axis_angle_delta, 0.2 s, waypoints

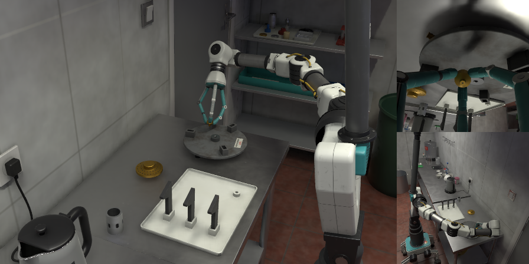R 585 -431 78, -13 62 -78, -97 7 22, 19, tips 0 -16 197, 13 8 198, -15 8 198. Base. Camera 37 989 897, 34 -80 -50, -92 -40 2

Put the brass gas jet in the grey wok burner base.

position: -0.6 0.8 0.3; rotation: -0.35 -0.58 0.74 11.6; gripper: 0.5; thumb: 0.0 1.2 -0.4; index: -1.9 -0.9 -0.7; middle: 1.9 -1.0 -0.7
base: 0.0 0.0 0.0
